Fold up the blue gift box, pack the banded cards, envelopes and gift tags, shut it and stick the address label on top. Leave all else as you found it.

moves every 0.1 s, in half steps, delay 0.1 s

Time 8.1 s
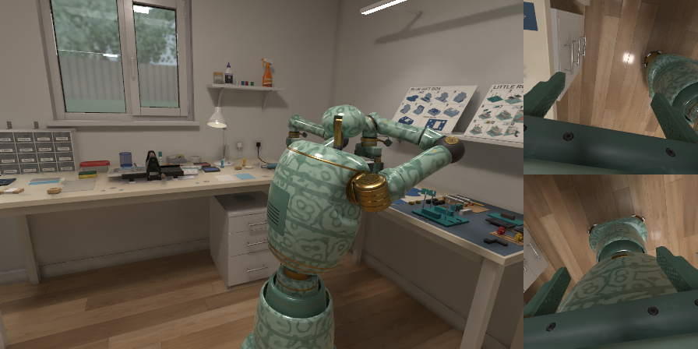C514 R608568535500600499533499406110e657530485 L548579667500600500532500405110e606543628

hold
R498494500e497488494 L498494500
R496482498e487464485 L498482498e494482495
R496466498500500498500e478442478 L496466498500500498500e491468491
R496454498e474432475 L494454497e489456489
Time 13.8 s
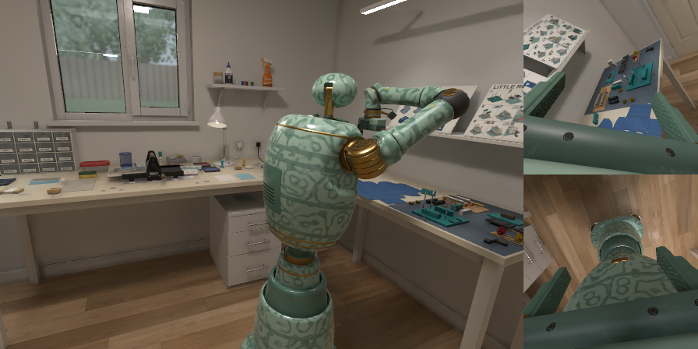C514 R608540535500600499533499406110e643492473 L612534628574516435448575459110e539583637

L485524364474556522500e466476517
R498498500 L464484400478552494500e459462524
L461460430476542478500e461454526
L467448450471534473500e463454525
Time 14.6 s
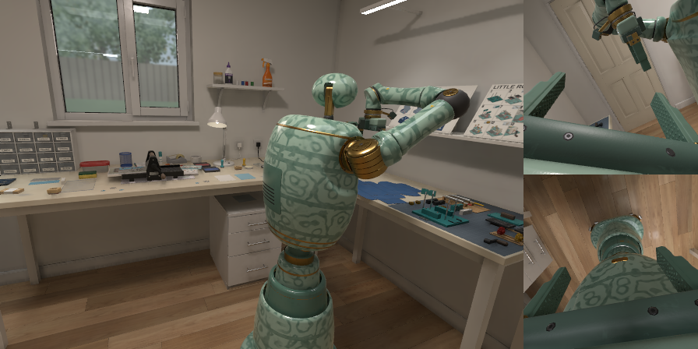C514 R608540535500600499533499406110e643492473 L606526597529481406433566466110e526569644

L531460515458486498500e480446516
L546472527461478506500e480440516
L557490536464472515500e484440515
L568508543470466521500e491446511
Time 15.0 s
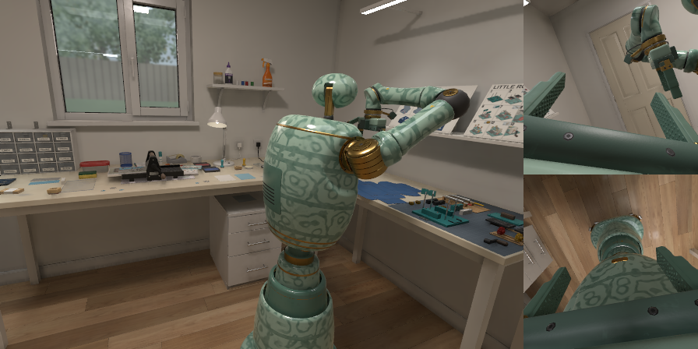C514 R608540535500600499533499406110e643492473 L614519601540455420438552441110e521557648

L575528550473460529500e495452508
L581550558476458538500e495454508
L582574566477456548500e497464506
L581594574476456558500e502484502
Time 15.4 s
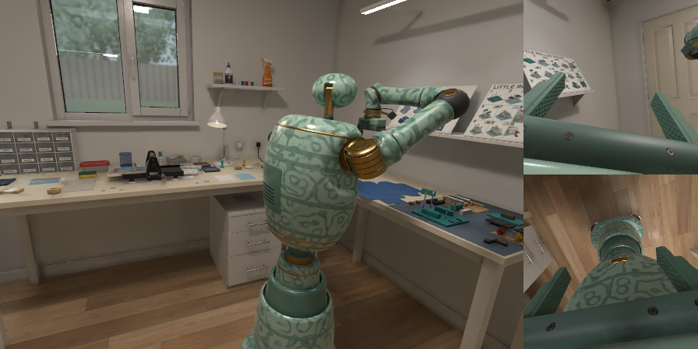C514 R608540535500600499533499406110e643492473 L630527613570455444450525417110e520546650

L575608574469462565500e506508501
L566608563461472565500e514530499
L559604538456480562500e522544498
L555594509454488558500
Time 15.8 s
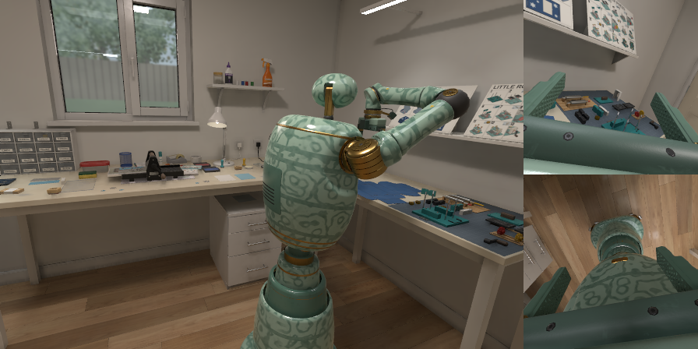C514 R608540535500600499533499406110e643492473 L645550626595484471469485406110e521547650

L550586481454496556500
L546576458456502554500
L540570440463508553500e563532496
L531564427469512553500e567520497
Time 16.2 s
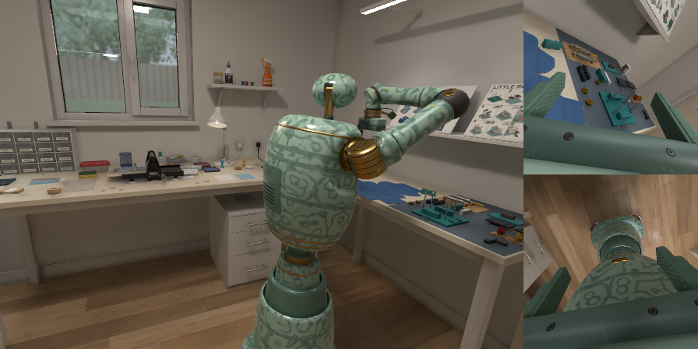C514 R608540535500600499533499406110e643492473 L656568621595515473485446417110e530558649

L520556416475514552500e569512497
L511548411481516550500e571506495
L503538412489518549500e571496495
L494532415495520548500e573490493
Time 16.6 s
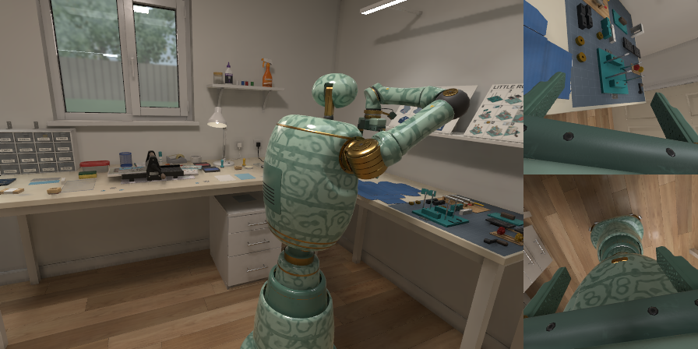C514 R608540535500600499533499406110e643492473 L660580603580542458500430429110e545561648

L486526420499520546500e571484491
L479522430506520545500e567478491
L474516439510520541500e565472488
L473512451514518538500e561468488
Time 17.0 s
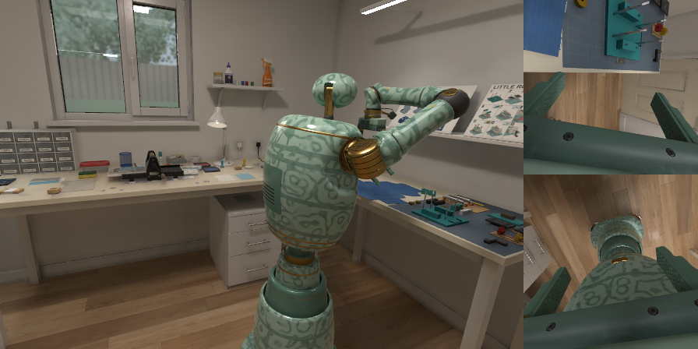C514 R608540535500600499533499406110e643492473 L657586587555566449513433427110e560558647

L471508463519516534500e556466487
L469506473521514532500e552464487
L470502481521512528500e546464486
L473498489524512524500e542460486
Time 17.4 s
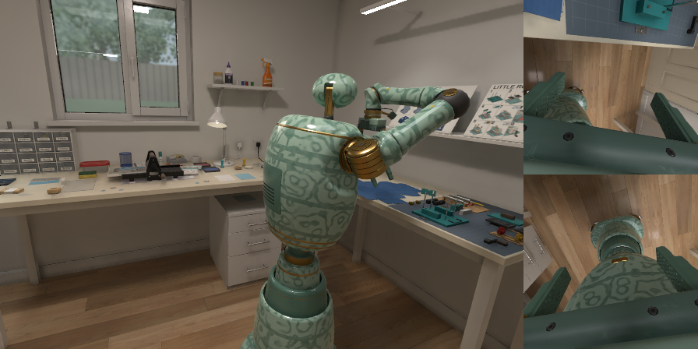C514 R608540535500600499533499406110e643492473 L651587579531583454519448417110e572551644

L474496495524510522500
L476494502524508520500
L479492506524508516500
L483492510523506514500
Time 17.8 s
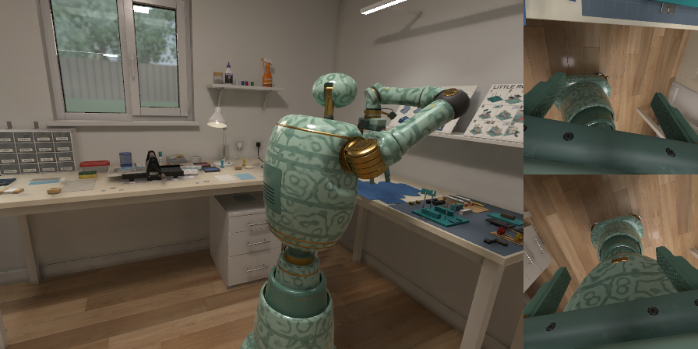C514 R608540535500600499533499406110e643492473 L646587579515594469520466408110e580543641

L485490511521506512500
L487488511519504510500
L489490511517504510500
L491492511515502508500
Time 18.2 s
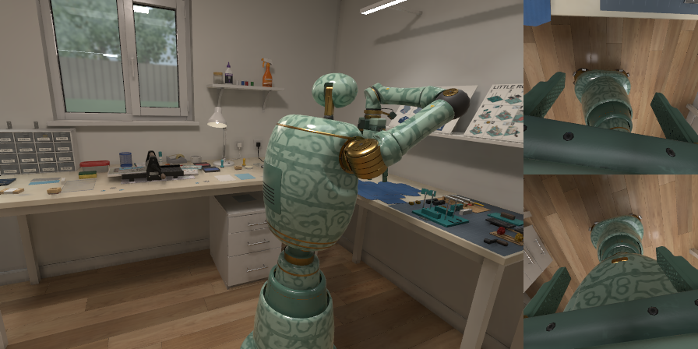C514 R608540535500600499533499406110e643492473 L643585581506598483519482403110e585536639

L493492509514502505500
L493492507510502503500
L496494504506502503500
L498496502504500502500
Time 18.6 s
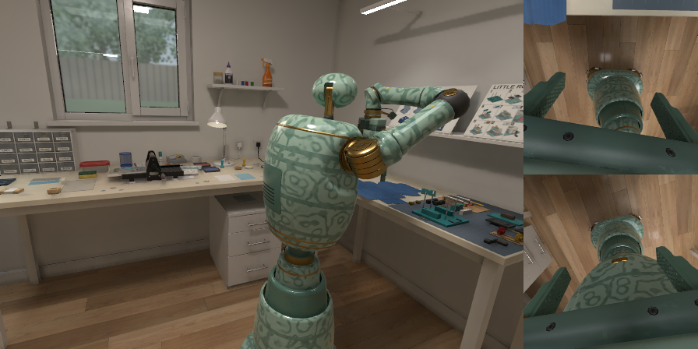C514 R608540535500600499533499406110e643492473 L641583583502600492518491402110e587532637

hold
hold
L498498500
hold
hold
L498498500
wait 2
L498498498
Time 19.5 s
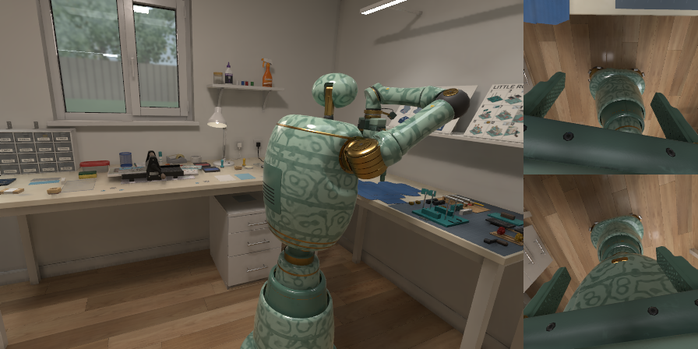C514 R608540535500600499533499406110e643492473 L641583584501600493518493402110e587531637

R498500500
R494500499502504504500
R490502501501508508500e503502494
R484504502503512514500e502504496
R478504504502516518500e505506492
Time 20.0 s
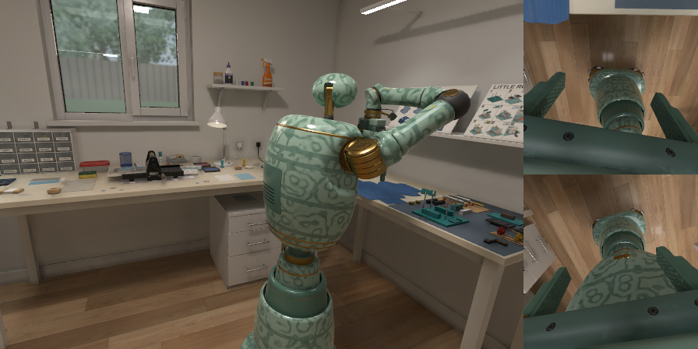C514 R607541536496600500529501404110e644493473 L641583583501600493518493402110e587531637

R471502505504520524500e507510491
R465500509503526530500e509512489
R461498512502532536500e511514487
R454492514500540542500e512516485
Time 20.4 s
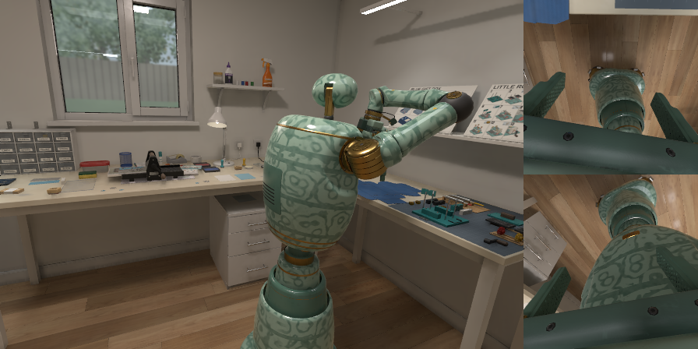C514 R600541537477597504511507401110e645494471 L641583583501600493518493402110e587531637

R452484517497546550500e514520481
R451476523494552558500e514522481
R453464530490558563500e514522477
R456452536485562569500e514524475
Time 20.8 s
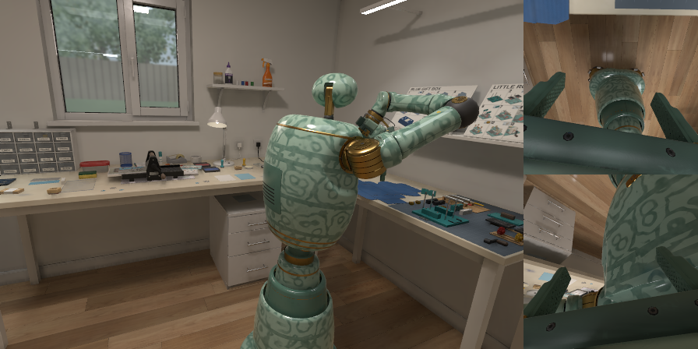C514 R590537542446583515474500403110e648498468 L641583583501600493518493402110e587531637

R466440543479566574500e514526477
R483432551472570582500e515528473
R502424557467574589500e513528471
R526422563460576597500e513530469
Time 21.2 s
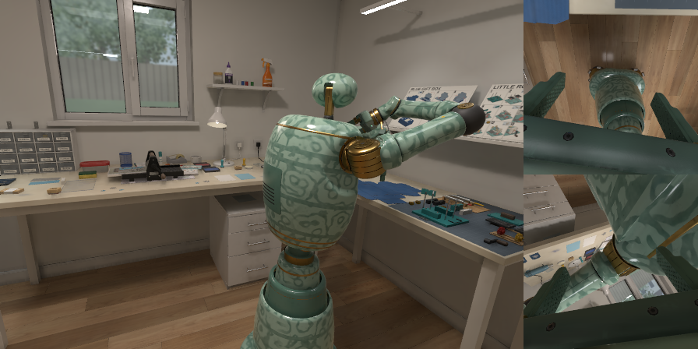C514 R585524551421549537442459430110e650503463 L641583583501600493518493402110e587531637

R554426566454578604500e511530469
R584438569449576612500e511532467
R612456565446576617500
R635482558444574623500
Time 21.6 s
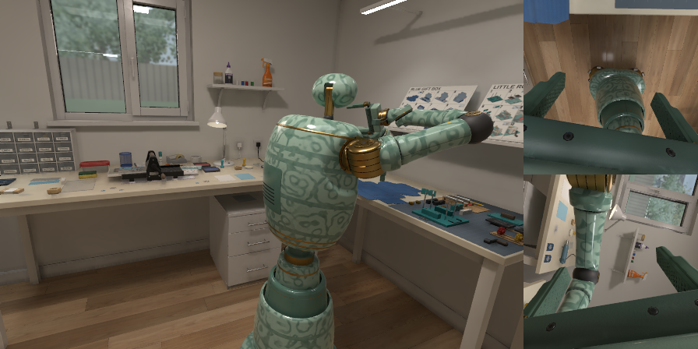C514 R598510566430509571472405485110e652508457 L641583583501600493518493402110e587531637

R650512545443574627500
R660546530443572629500
R662578510445572629500
R654598487450574624500
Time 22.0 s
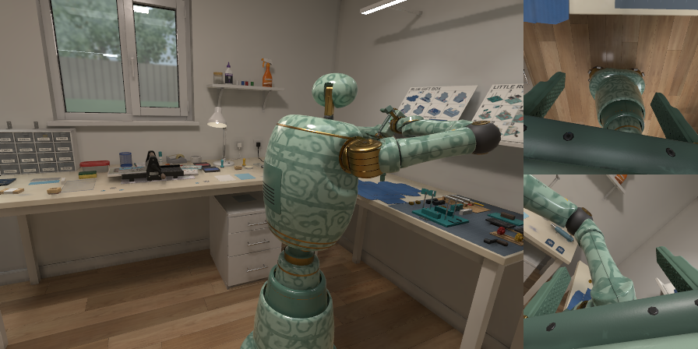C514 R630515575474501597563424517110e654515451 L641583583501600493518493402110e587531637

R638604463453574606500
R618608441457574590500
R598612425458572582500e495516465
R575616411458568576500e495518467
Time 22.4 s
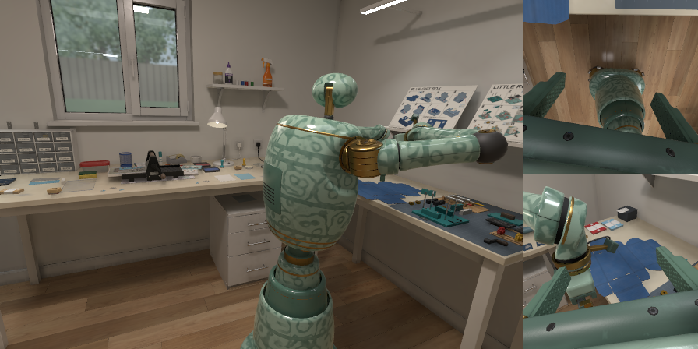C514 R658538566516531594599492485110e654520443 L641583583501600493518493402110e587531637

R550612400459564572500e495518471
R529608394457560566500e495516473
R511596393458554558500e494514477
R495584391459550552500e494514479
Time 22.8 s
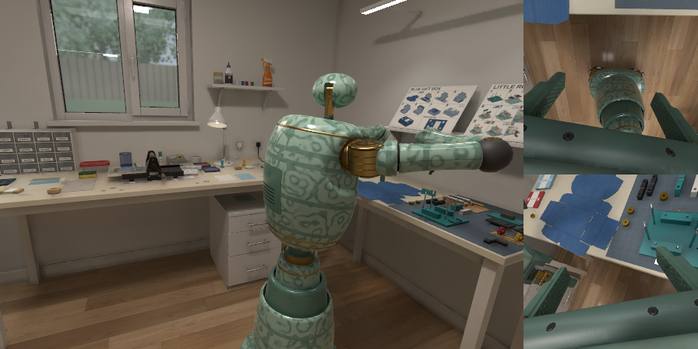C514 R668561545528569567576527441110e653524437 L641583583501600493518493402110e587531637

R482574394461546546500e494512481
R476560401462540540500e494506481
R471548409464534537500e494506481
R470536417469528531500e493506485
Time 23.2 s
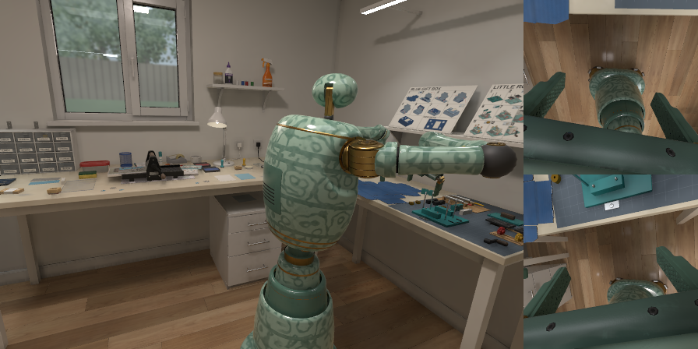C514 R665575526519589541547528416110e651527432 L641583583501600493518493402110e587531637

R471528425471524525500e494508483
R474520435474520522500e495506487
R477514447478514518500e497504494
R482510458483510514500e497504492
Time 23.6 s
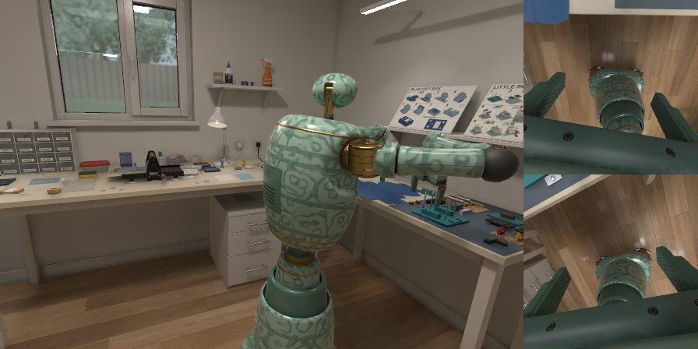C514 R659582509505599516524515404110e650529428 L641583583501600493518493402110e587531637

R487506469485508509500e499502494
R490504479489506507500e500502498
R493500489
R496500496
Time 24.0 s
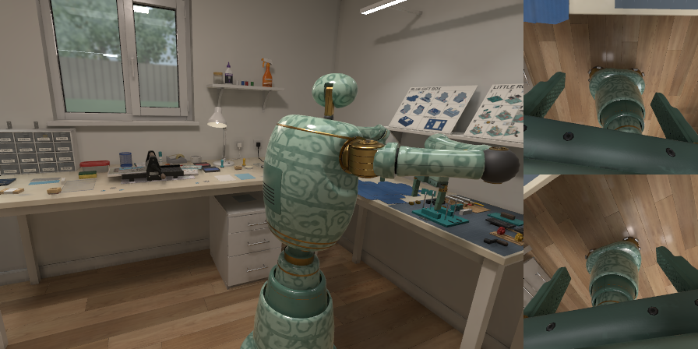C514 R656583503499600507518507402110e649530427 L641583583501600493518493402110e587531637

hold
hold
hold
B501501500
B503505501
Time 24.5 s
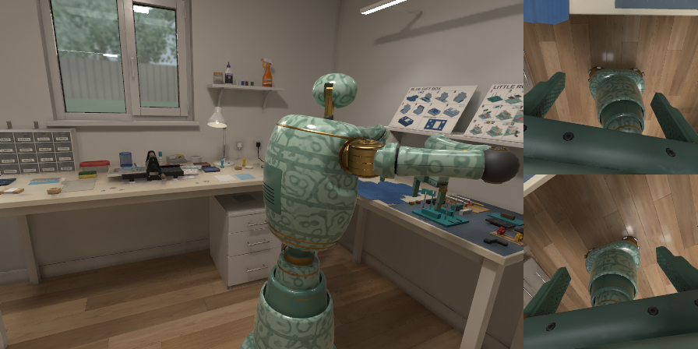C514 R656583502499600507518507402110e649530426 L641583583501600493518493402110e587531637

B506511501
B508516502
B511521503
B514525503
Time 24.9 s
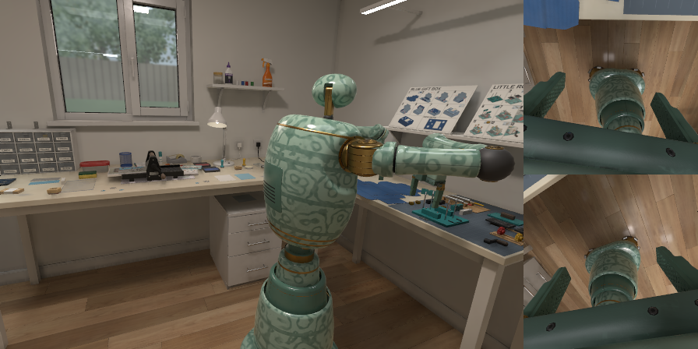C514 R657583509499600507518507402110e650530431 L642583590501600493518493402110e587531641

B517530503
B519534504
B520537505
B522540505
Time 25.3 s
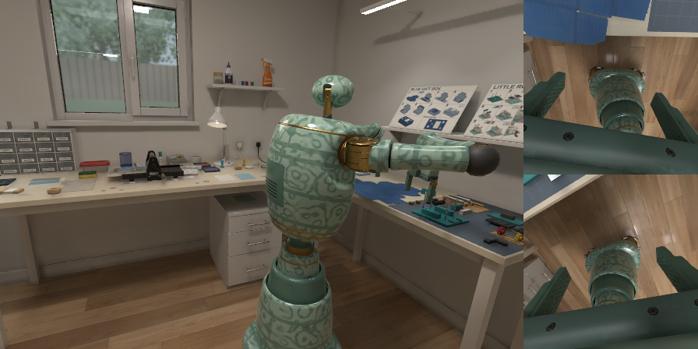C514 R660583525499600507519507402110e653530446 L643583606501600493519493402110e588531656

B523543505
B525545505
L500500502 B525547506
B526548506
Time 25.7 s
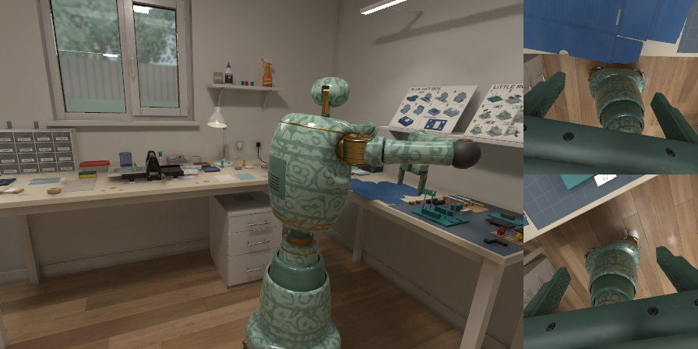C514 R663583548498600507521507402110e658530469 L645583628501600493521493402110e590531677

B526548506
B526547506
B525546506
B524544505
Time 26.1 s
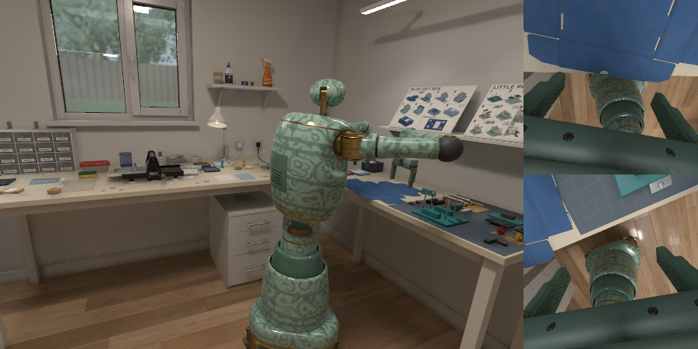C514 R666583573498600507523507403110e662530494 L647583653501600493523493403110e590531701

B523542505
B522539505
B520536504
B518532504
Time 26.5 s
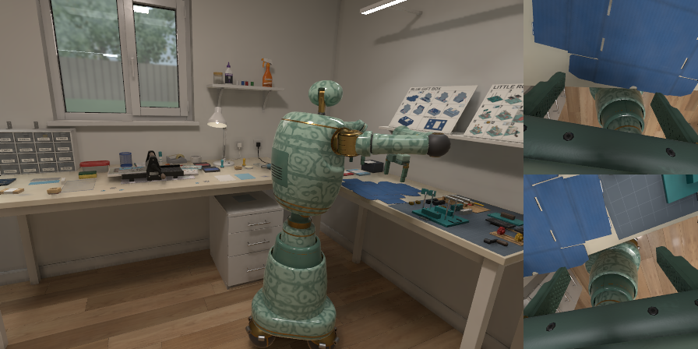C514 R668583595498600507524507403110e666530516 L648583675501600493524493403110e591531722

B515528504
B513524503
B510519502
B508514502
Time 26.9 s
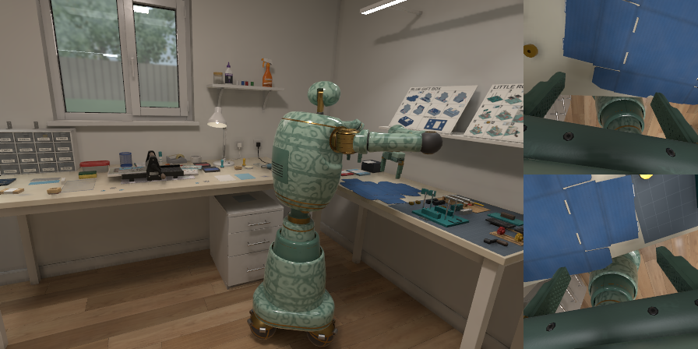C514 R669583609498600507525507403110e668530531 L649583689502600493525493403110e591531737

B505509501
hold
hold
hold
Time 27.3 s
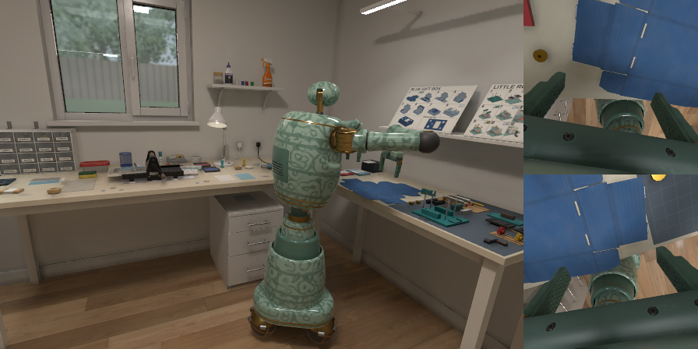C514 R670583613498600507525507404110e669530537 L649583693502600493525493404110e591531741

R501518510500500500491 L507518493500500500491
R506540523500500500476 L516540485500500500476
R509558533 L524560478
R510568537500502500485 L531568473500502500485
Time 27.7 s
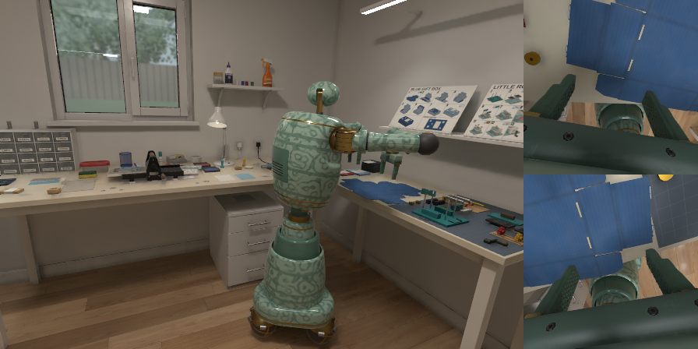C514 R671589616498600507525507404086e670532539 L651588690501600493525493404086e593534740

R510574539 L531574471
R510576541500502498489 L531576473502502498489
R508578537 L527578474
R507576531 L522578478
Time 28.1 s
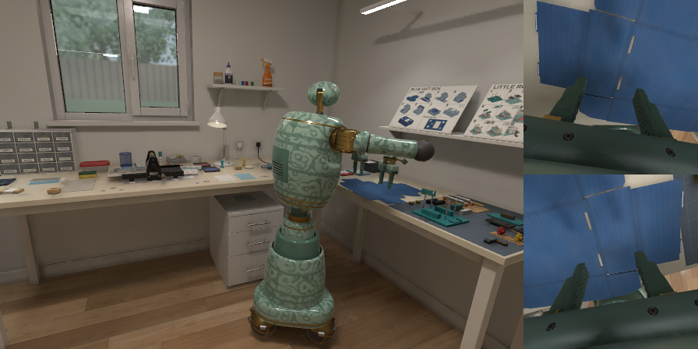C514 R673605624498600506524506403060e672541548 L658605684501600494524494403060e600543734

R504564519 L513566487
R501548506 L505548494
R498530500 L500530500
R498516500 L498518500
